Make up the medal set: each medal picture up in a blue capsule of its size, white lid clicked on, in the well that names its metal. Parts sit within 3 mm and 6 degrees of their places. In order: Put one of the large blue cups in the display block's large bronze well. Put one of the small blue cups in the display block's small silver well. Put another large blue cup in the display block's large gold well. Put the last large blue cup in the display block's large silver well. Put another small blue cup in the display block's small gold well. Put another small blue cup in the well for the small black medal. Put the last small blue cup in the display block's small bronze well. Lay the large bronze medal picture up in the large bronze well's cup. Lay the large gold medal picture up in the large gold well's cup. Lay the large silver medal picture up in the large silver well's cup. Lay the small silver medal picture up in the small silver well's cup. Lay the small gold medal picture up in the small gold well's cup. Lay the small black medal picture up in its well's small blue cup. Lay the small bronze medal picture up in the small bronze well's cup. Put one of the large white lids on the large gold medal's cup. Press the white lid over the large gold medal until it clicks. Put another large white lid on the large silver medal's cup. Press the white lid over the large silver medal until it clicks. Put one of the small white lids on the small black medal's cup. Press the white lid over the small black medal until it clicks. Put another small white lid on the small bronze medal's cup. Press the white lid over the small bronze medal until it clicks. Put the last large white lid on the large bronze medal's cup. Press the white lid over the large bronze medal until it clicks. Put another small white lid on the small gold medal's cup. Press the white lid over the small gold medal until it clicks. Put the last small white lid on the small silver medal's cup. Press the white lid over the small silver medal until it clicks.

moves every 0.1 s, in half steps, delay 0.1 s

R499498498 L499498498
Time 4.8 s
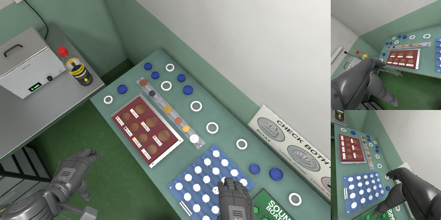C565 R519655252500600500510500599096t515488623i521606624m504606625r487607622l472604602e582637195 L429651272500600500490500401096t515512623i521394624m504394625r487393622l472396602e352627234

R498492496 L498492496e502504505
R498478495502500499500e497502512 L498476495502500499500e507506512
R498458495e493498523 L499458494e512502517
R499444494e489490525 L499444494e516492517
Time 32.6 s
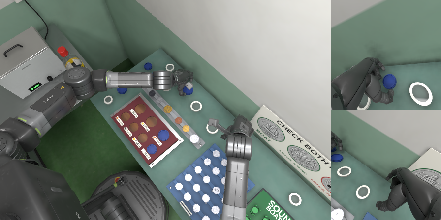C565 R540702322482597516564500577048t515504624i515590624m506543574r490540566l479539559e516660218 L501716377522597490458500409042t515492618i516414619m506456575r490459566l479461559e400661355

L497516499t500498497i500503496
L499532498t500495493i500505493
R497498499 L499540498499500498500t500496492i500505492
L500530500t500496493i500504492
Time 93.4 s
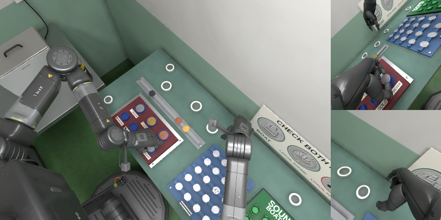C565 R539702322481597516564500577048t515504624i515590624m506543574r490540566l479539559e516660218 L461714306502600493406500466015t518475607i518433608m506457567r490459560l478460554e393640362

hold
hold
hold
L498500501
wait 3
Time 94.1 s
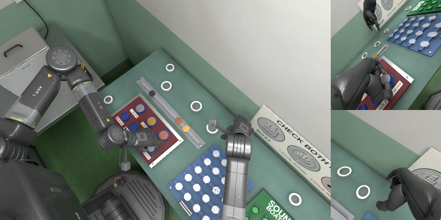C565 R539702322481597516564500577048t515504624i515590624m506543574r490540566l479539559e516660218 L461714306502600493406500466015t518475607i518433608m506457567r490459560l478460554e393640362

L497510499
L497520499t498498498m500499499r500499499l501500499
L499522498
L500516500
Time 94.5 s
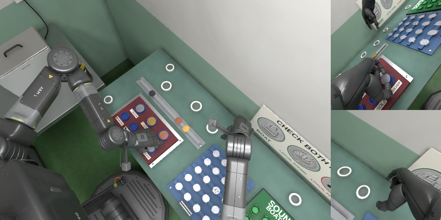C565 R539702322481597516564500577048t515504624i515590624m506543574r490540566l479539559e516660218 L461717306502600493406500466015t517475607i518433608m506456567r490459559l479460554e393643362

hold
hold
hold
Lt500499500i501504499
L499500498i500502500
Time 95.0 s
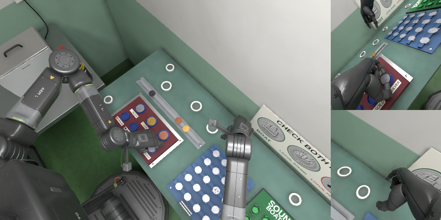C565 R539702322481597516564500577048t515504624i515590624m506543574r490540566l479539559e516660218 L461718306502600493406500466016t516475606i518433608m506456566r490458559l479460554e393644362

L499498498t500501500i500499500
L499494498i500498500
L498478501t500503500i500497500e501480502
L504464505t499504500i499495500m500500501r500500501l500500501e501468502
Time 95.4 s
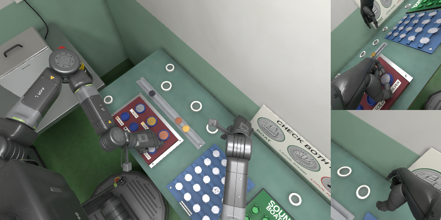C565 R539702322481597516564500577048t515504624i515590624m506543574r490540566l479539559e516660218 L461718306502600493406500466017t516476607i518432608m506456566r490458559l479460554e393643362

L527456517502500499500t499509501i499491499m500501504r500500502l500501502e505460502
L553460531503500501500i498491500m500501505l500502503e515464495
L576472548505500502500i499494500m500500505r500500502l501502503e526468491
L588482555m500500504r500500502e530472489
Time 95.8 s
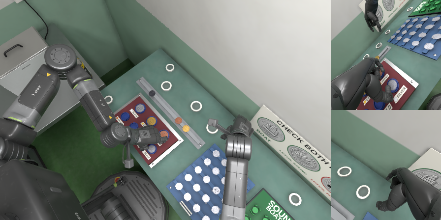C565 R539702322482597516564500577048t515504624i515590624m506543574r490540566l479539559e516660218 L466712309502600494406500466029t516484607i516423608m506457570r490459561l478461556e394637362

L593494557504500500500r500500502l501500502e536480487
L593502557504500500500r500500502
L590512556504500500500r500500502
L582520552504500500500r500500502l500499501
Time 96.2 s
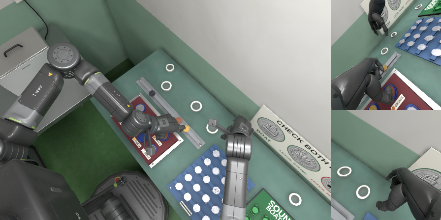C565 R539702322481597516564500577048t515504624i515590624m506543574r490540566l479539559e516660218 L486710321501600498406500466031t516485608i516421608m506457574r490459563l479462558e403633358

L561530539504500500500
L540532526r500501501e530518483
L518526512r500501501
hold
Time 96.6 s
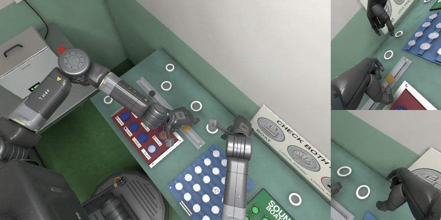C565 R540702322481597516564500577048t515504624i515590624m506543574r490540566l479539559e516660218 L496715328500600499406499466031t516485608i516421608m506457574r490459565l479461559e409636356

hold
hold
hold
hold
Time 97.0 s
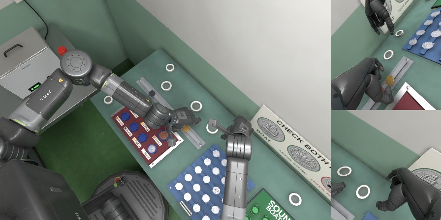C565 R540702322481597516564500577048t515504624i515590624m506543574r490540566l479539559e516660218 L497717329500600500406500466031t516485608i516421608m506457574r490460566l479461559e409637355

L497512499t501495499i501505500
L497526499
L497532499i500504499
L497524499t500496499i500506499
L497512499t500497500
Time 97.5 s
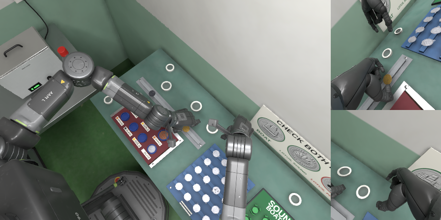C565 R540702322481597516564500577048t515504624i515590624m506543574r490540566l479539559e516660218 L497722329500600500406500466024t516480607i516426608m506457574r490460566l479461559e410641355

Li501505500
Lt501498500i501505500
Li501505501
Lt500497500i500505500
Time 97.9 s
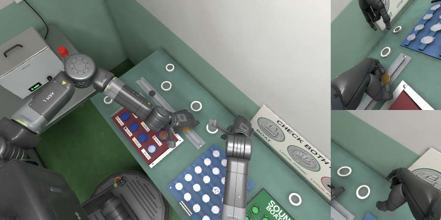C565 R539702322481597516564500577048t515504624i515590624m506543574r490540566l479539559e516660218 L497723329500600500406500466018t517477607i517432607m506457574r490460566l479461559e410641354

Lt500500499i500501500
Lt500498499i500502498m500500498r500500498l500500499
L497496499m500500497r500500497l500500497
L497492499t500496500i500503499m500500497
L497486499m500500497r500500497l501500497
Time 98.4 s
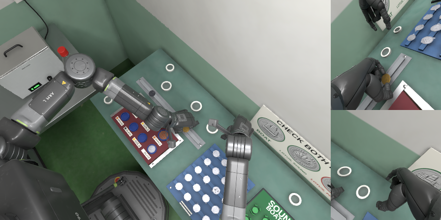C565 R540702322481597516564500577048t515504624i515590624m506543574r490540566l479539559e516660218 L497723329500600500406500466016t517476606i517434607m506456572r490460563l479461557e410641355

L497470499m500500497r500500497
L490456498m500500497l500499498e491468508
L464446492e471462519
L431448487497500499500t500498498i501504498m500499498r500499499l500499499e450464526
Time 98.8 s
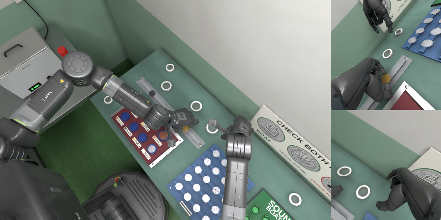C565 R540702322481597516564500577048t515504624i515590624m506543574r490540566l479539559e516660218 L496717329501600500406500466015t517475607i517433608m506456568r490460560l479460555e408636356

L402456480e428474534
L385468476495500498500e417482534
L378486475496500500500
L380494476496500500500
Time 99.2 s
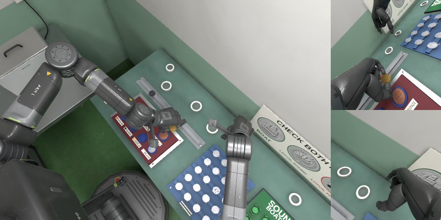C565 R539702322481597516564500577048t515504624i515590624m506543574r490540566l479539559e516660218 L481710325502600498406501466016t517475607i517433608m506455566r490459560l479459554e397632361

L384502475496500500500
L388512475496500500500e416514517
L410522479496500500500
L434528485
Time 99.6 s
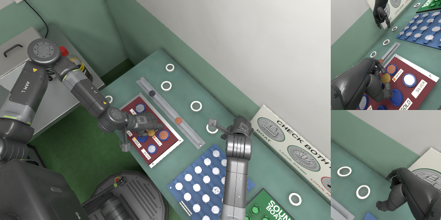C565 R539702322481597516564500577048t515504624i515590624m506543574r490540566l479539559e516660218 L459710321503600495406501465016t517475607i518433608m506455566r490459560l479459554e379635366

L466522491
L487508495498500501500
hold
L499498498
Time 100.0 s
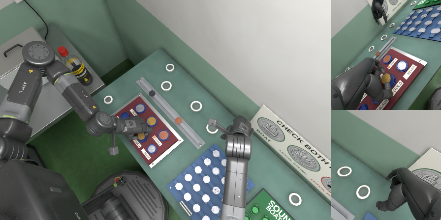C565 R539702322481597516564500577048t515504624i515590624m506543574r490540566l479539559e516660218 L450714319503600493406500465016t517475607i518433608m506455566r490459560l479459554e373638366

hold
L500504500
L500516500
L500522500
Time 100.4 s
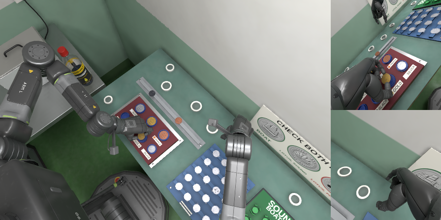C565 R539702322482597516564500577048t515504624i515590624m506543574r490540566l479539559e516660218 L450715319503600493406500465016t517475607i518433608m506455566r490459560l479459554e373638366

L498520501
L498512501
hold
hold
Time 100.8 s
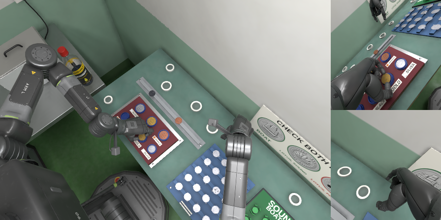C565 R539702322482597516564500577048t515504624i515590624m506543574r490540566l479539559e516660218 L450718319503600493406500465016t517475607i518433608m506455566r490459560l479459554e373641366

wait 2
L499498498t499499500i500504499r500499499
L499500498t500499500i500501500r500500499
L499498498t500501500i500499500r500501500
L499494498i500498500r500500501
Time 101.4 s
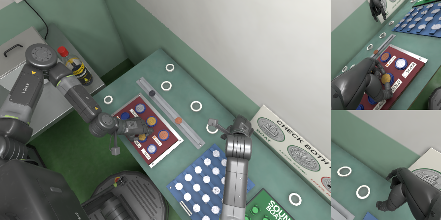C565 R539702322482597516564500577048t515504624i515590624m506543574r490540566l479539559e516660218 L450718319503600493406500465016t517475607i517433608m506455566r490458559l479459554e373641366

L500478500500502500500t500503500i500498500
L501462506t499505500i499494500m500500502r500500502l500500501
L506456533503504501500t499510502i499490500m500501505l500502503e477458503
L508462562503506501500t499507501i499491500m500501505r499500503e463454501
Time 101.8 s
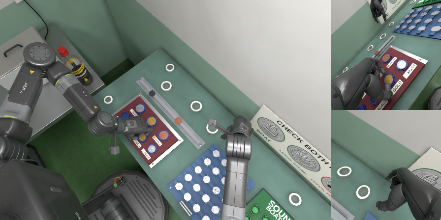C565 R539702322481597516564500577048t515504624i515590624m506543574r490540566l479539559e516660218 L450715320503600493406500466020t517478607i517430608m506455567r491459560l479459554e372639367

L512472591504508500500m500501505r499500503l501501503e456452500
L515480605503510501500m500500503l500500502e460460498
L518490610504510500500r500500502e471468498
L519494612504510500500m500500501r500500502l500500502e473482499
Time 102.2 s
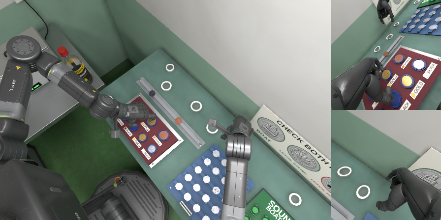C565 R539702322481597516564500577048t515504624i515590624m506543574r490540566l479539559e516660218 L452710335501600495404500471031t516485608i516421608m506457573r490459564l479461558e365630367

L515502609504510500500e482496499
L516506611504508500500r500501501e496508500
L516512606504508500500e503512501
L515522598505508502500
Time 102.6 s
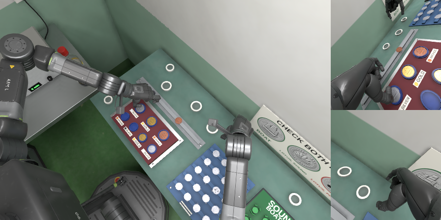C565 R539702322482597516564500577048t515504624i515590624m506543574r490540566l479539559e516660218 L456710360501600498403500477031t516485608i516421608m506457574r490460566l478461560e362629366

L511532574504508500500
L506534550504508500500
L502522523
hold
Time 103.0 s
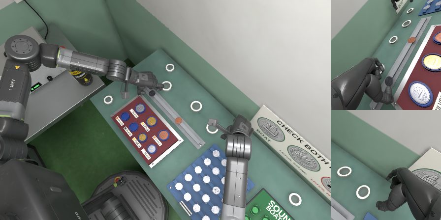C565 R539702322482597516564500577048t515504624i515590624m506543574r490540566l479539559e516660218 L458716372500600499402500482031t516485608i516421608m506457574r490460566l478461560e365631367

L499498498
hold
hold
L499498498
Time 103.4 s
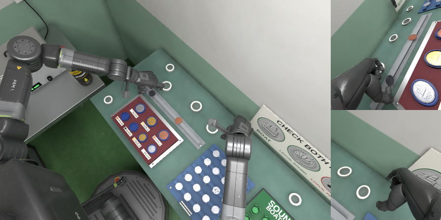C565 R539702322482597516564500577048t515504624i515590624m506543574r490540566l479539559e516660218 L458717374500600500401500483031t516485608i516421608m506457574r490460566l478461560e365631367

L499500498t500498498i500503499
L499512498t500495498i500505499
L498526496
L498530496t501495500i501505500
L498524496i501505500
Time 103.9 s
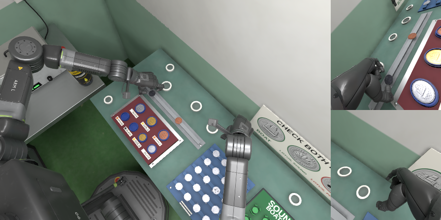C565 R539702322482597516564500577048t515504624i515590624m506543574r490540566l479539559e516660218 L458720374500600500401500483024t516481606i516426607m506457574r490460566l478461560e366634367

L501512497i501505500
Lt500498500i500505500
L499498498i500505500
Lt500497500i500505500
